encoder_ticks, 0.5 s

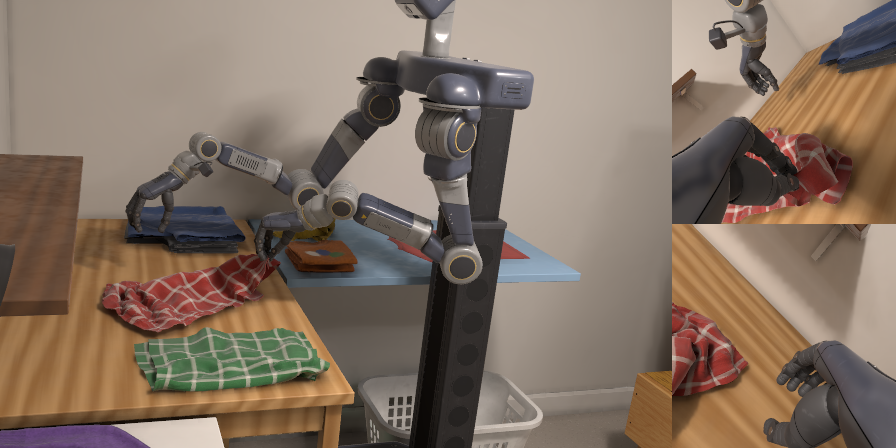R joints 11 40 -21 72 16 -66 -3, 655 -157 956, 11 2 -99, 97 22 11, 40, tips 15 19 124, 21 74 126, 4 74 125, -13 75 122, -28 77 109. L joints 25 -14 -41 121 14 -59 -27, 399 18 944, 26 -18 -95, -76 56 -31, 0, tips 17 -40 126, 20 -52 126, 8 -51 126, -13 -47 122, -28 -50 110. Torso joints 653. Base. Camera 766 1638 1493, -30 -92 -27, -95 28 9
2178,2501,1810,2871,2232,1295,2013,40,15,19,124,21,74,126,4,74,125,-13,75,122,-28,77,109,2334,1889,1582,3420,2204,1377,1737,0,17,-40,126,20,-52,126,8,-51,126,-13,-47,122,-28,-50,110,653,0,0,2048

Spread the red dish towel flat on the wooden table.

2160,2521,1807,2818,2239,1322,2008,40,15,19,125,21,74,126,4,75,125,-13,75,122,-27,77,109,2340,1851,1571,3360,2173,1411,1717,0,19,-77,106,19,-31,116,5,-39,120,-13,-47,122,-28,-49,110,654,0,0,2048
